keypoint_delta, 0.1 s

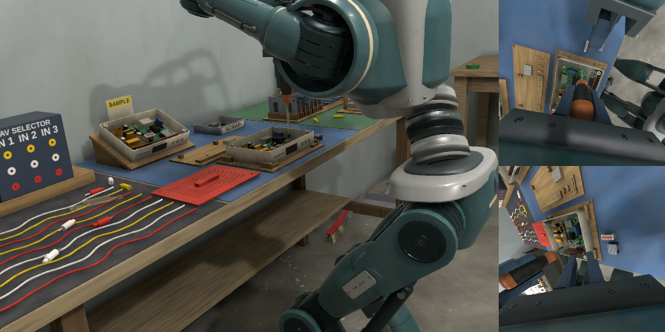R 136 258 1363, -41 75 -53, 46 67 59, 20. L 83 203 1297, 0 100 -1, 81 -1 -59, 29. Base. Camera 376, -3 31 95, 100 8 0

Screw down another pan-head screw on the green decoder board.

R500500500 L500502498471500510533500490 B500500500
